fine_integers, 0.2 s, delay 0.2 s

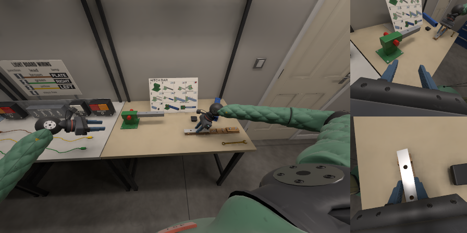R 612 -410 36, 16 45 -88, 94 -34 0, 30. L 750 181 181, 23 -82 -53, -96 -27 0, 55. Camera 138 -35 678, 69 -29 -66, -39 -92 0
61153,-41049,3565,-22826,-16075,-5876,3007,75039,18063,18107,18485,-14107,10320,5478

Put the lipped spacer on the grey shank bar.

65540,-35912,9850,-22825,-16080,-5894,2037,75014,18127,18115,18479,-14106,10326,5478
